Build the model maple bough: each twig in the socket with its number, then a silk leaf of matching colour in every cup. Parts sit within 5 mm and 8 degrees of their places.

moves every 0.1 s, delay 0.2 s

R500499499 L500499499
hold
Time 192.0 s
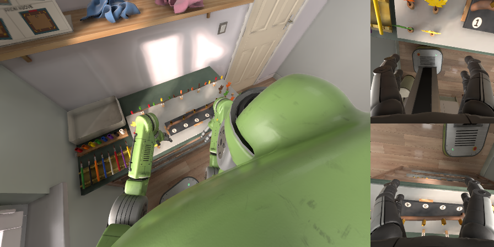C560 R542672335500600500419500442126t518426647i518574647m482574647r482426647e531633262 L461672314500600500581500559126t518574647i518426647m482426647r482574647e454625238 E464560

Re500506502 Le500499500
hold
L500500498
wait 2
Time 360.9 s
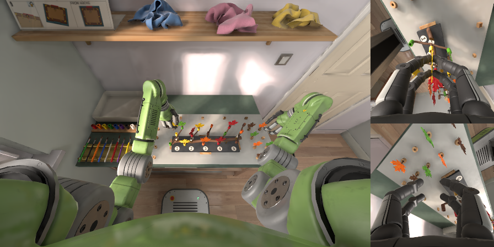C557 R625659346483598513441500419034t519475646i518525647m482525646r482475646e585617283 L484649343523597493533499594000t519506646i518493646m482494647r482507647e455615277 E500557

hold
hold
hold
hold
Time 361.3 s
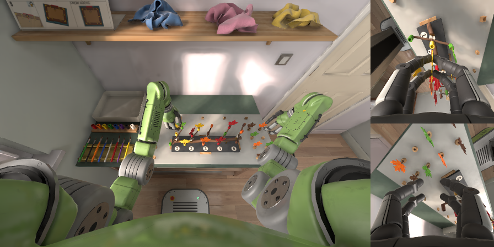C557 R625659346483598513441500419034t519475646i518525647m482525646r482475646e585617283 L486650342524597492535499594000t519506646i518493646m482494647r482507647e456616276 E500557

hold
hold
hold
L498499499
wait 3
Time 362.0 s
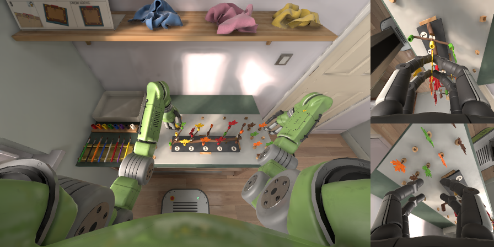C557 R625659346483598513441500419034t519475646i518525647m482525646r482475646e585617283 L486650342524597492535499594000t519506646i518493646m482494647r482507647e456616276 E500557

L499504498
L498508498500500499500
L498510498
L498509499501500499500e499506498
L498509499501500498500e498504497
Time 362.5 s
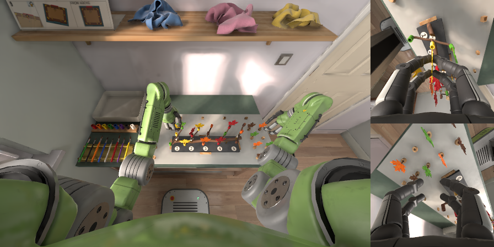C557 R625659346483598513441500419034t519475646i518525647m482525646r482475646e585617283 L486652341524597492535499594000t519506646i518493646m482494647r482507647e456617275 E500557

L498508499e498502498
L497508499500500498500e498502500
L497507500499500497500e498502501
L497508500499500496500
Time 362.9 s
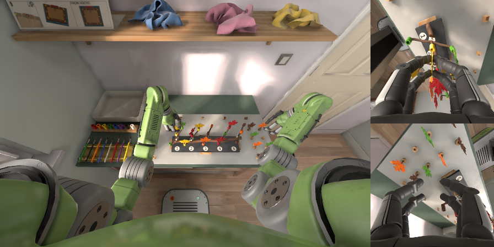C557 R625659346483598513441500419034t519475646i518525647m482525646r482475646e585617283 L486656341526596492535498594000t519506646i518493646m482494647r482507647e455619274 E500557

L497508500499500497500
L497507500500500498500
L498505499500500498500
hold
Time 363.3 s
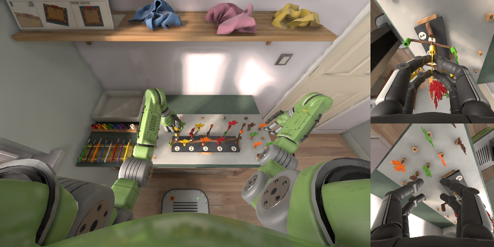C557 R625659346483598513441500419034t519475646i518525647m482525646r482475646e585617283 L485659342530595491535498594000t519506646i518493646m482494647r482507647e454621274 E500557

hold
hold
L499500499t500497499i500504499m500506498r500494498
Lt500501500i500501500m500501500r500499500
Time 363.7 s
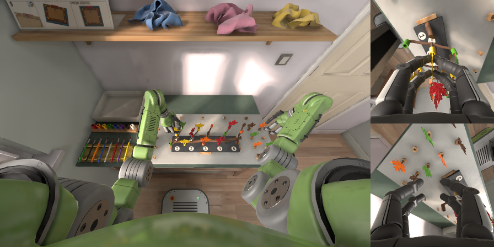C557 R625659346483598513441500419034t519475646i518525647m482525646r482475646e585617283 L485660342532594491534497594000t519506646i518493646m482494647r482507647e454622274 E500557

Li500499500m500499500r500501500
Lt500502500i500498500m500498500r500502500
Lt500502499i500497499m500498499r500502499
Lt500503500i500497500m500497500r500503500
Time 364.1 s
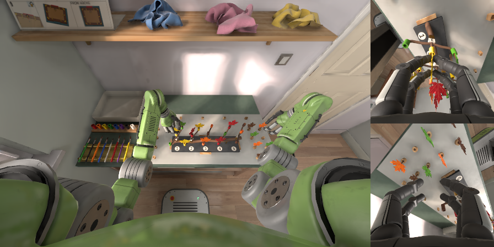C557 R625659346483598513441500419034t519475646i518525647m482525646r482475646e585617283 L485660342532594491534497594000t519508646i518492646m482493648r482508647e454622274 E500557

Lt500508500i500491500m500490499r500509499
Lt500512501i500487501m500487500r500512500
Li500490501
hold
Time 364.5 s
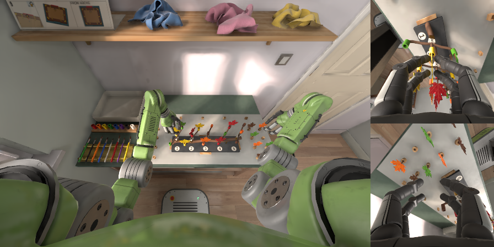C557 R625659346483598513441500419034t519475646i518525647m482525646r482475646e585617283 L485661342532594491534497594010t519513646i518487646m482487647r482513647e454622274 E500557

hold
hold
L499496499
L499489499
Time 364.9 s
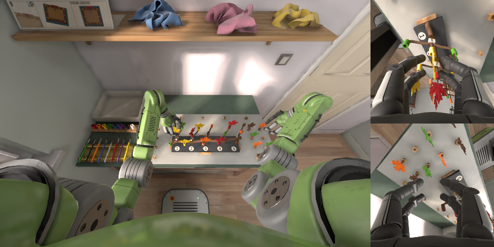C557 R625659346483598513441500419034t519475646i518525647m482525646r482475646e585617283 L485661342532594491534497594026t519521647i518479647m482478647r482521647e454622274 E500557

L498480499500499500500
L496472499499496501500
L490472501499492502500
L481477504499488503500
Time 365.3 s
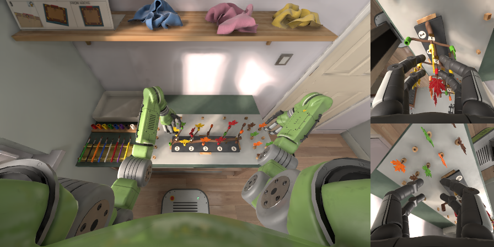C557 R625659346483598513441500419034t519475646i518525647m482525646r482475646e585617283 L485655342532594491533498594026t519521647i518479647m482478647r482521647e454620274 E500557

L474487507499484503500
L471495508498482503500
L472500507499482504500
L474503506499482504500
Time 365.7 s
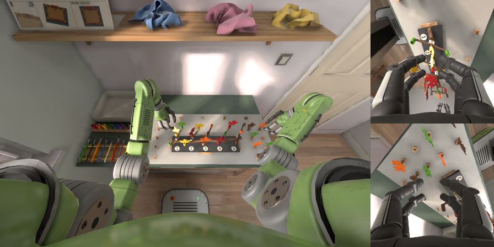C557 R625659346483598513441500419034t519475646i518525647m482525646r482475646e585617283 L477647345529596496515500599026t519521647i518479647m482478647r482521647e452614275 E500557

L475505506499481503500
L475506506499481503500
L475506507500481503500
L475507507500481503500
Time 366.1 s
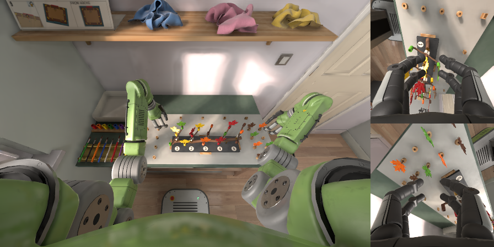C557 R625659346483598513441500419034t519475646i518525647m482525646r482475646e585617283 L466649348525597501488502599026t519521647i518479647m482478647r482521647e450616275 E500557

L475509506500481502500
L474511506501482502500
L473513507501483502500
L473513507501484501500
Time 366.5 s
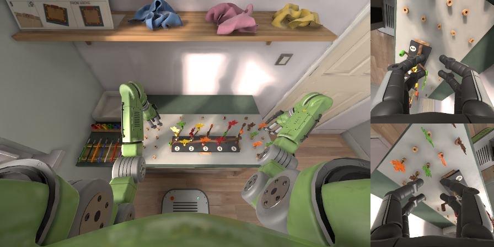C557 R625659346483598513441500419034t519475646i518525647m482525646r482475646e585617283 L456652351521598507462502592026t519521647i518479647m482478647r482521647e448621276 E500557

L477513506500487501500
L484512503500491500500
L492508501
L496503500501498500500
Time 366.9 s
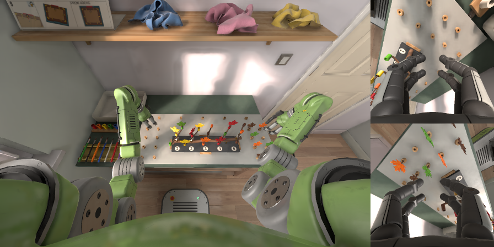C557 R625659346483598513441500419034t519475646i518525647m482525646r482475646e585617283 L446658354517598511444501583026t519521647i518479647m482478647r482521647e445626276 E500557

L499500499
hold
hold
L500493499
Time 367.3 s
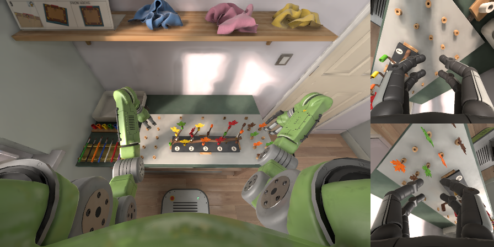C557 R625659346483598513441500419034t519475646i518525647m482525646r482475646e585617283 L445660355517598512441500581026t519521647i518479647m482478647r482521647e445627276 E500557

L503486499500501500500
L512479498501502500500
Re500501501 L523476497e507485500
L535474497501503499500
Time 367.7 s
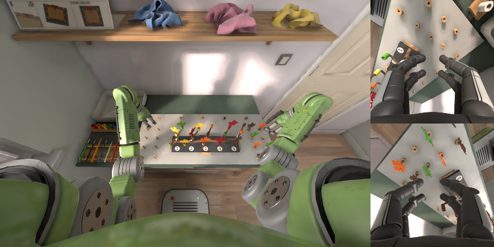C557 R625659346483598513441500419034t519475646i518525647m482525646r482475646e585617283 L446656355517598512442500581026t519521647i518479647m482478647r482521647e445626276 E500557

L544476496501504499500
L548480496502504499500
L550483496503505499500
L551486497503505499500
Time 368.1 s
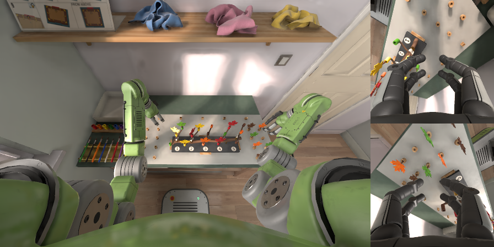C557 R625661346483598513441500419034t519475646i518525647m482525646r482475646e585618283 L462647354518597513445499584026t519521647i518479647m482478647r482521647e449621277 E500557

L551489496502505499500
L552492496502505498500
L552494496502506498500
L552497496503505499500
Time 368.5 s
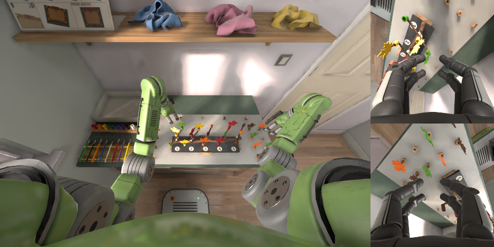C557 R625660346483598513441500419034t519475646i518525647m482525646r482475646e585618283 L483642353519597515451496587026t519521647i518479647m482478647r482521647e456620278 E500557

L552502496503505499500
L551508496503505499500
L548514496502504498500
L540522497502503498500
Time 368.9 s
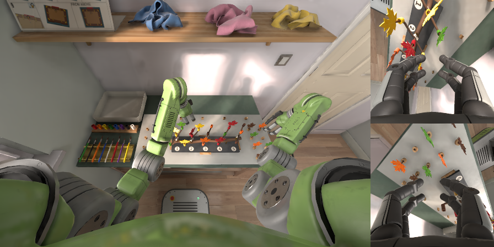C557 R625660346483598513441500419034t519475646i518525647m482525646r482475646e585618283 L506642352521596517458493590026t519521647i518479647m482478647r482521647e464622280 E500557

L529529497502503499500
L515532498
L504531498501501499500
L498524499
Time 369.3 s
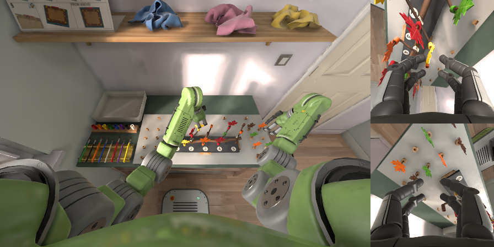C557 R625660346483598513441500419034t519475646i518525647m482525646r482475646e584618283 L521652351523596518462491592026t519521647i518479647m482478647r482521647e471626280 E500557

L497516499
L498508499
hold
hold
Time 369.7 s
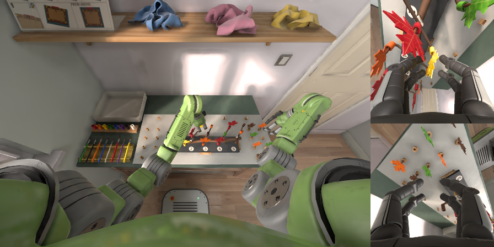C557 R625660346483598513441500419034t519475646i518525647m482525646r482475646e585618283 L522661351524595519463491592026t519521647i518479647m482478647r482521647e470630278 E500557

hold
Lt500496500i500503500m500504500r500497500
Lt500494500i500505500m500506500r500494500
Li500505500m500506500
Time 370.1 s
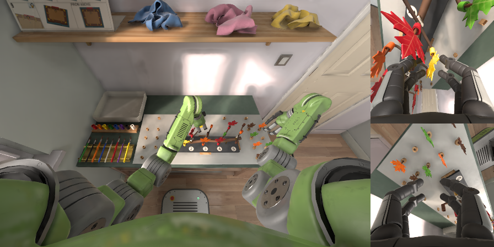C557 R625660346483598513441500419034t519475646i518525647m482525646r482475646e584618283 L522661351524595519463491592026t519521647i518479647m482478647r482521647e469630277 E500557

Lt500494500i500505500m500507500r500494500
Lt500494500i500505500m500507500r500494500
Lt500494500i500505500m500506500r500494500
Lt500494500i500506500m500507500r500494500
